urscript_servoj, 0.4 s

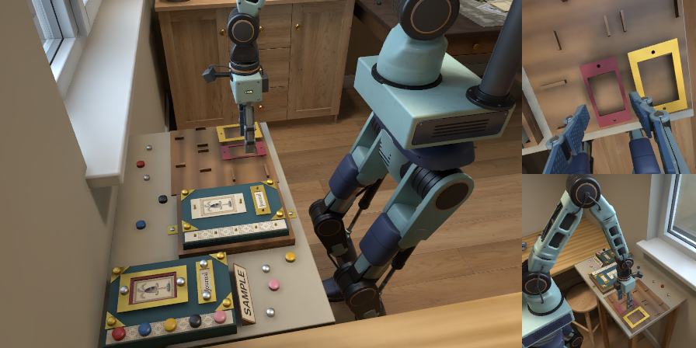R joints 15 33 1 131 -2 16 -11, 374 -87 53, 0 0 -100, -2 -100 0, 65. Torso joints 407. Base. Camera 509 729 632, -16 -75 -65, -98 21 0
servoj([0.2597, 0.5767, 0.0145, 2.2838, -0.0378, 0.2830, -0.1954])
rq_move(134)
set_torso([0.407])
set_base([0.000, 0.000, 0.0000])

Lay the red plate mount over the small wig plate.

servoj([0.2614, 0.5890, 0.0175, 2.2815, -0.0402, 0.2747, -0.2001])
set_base([0.000, 0.000, 0.0001])
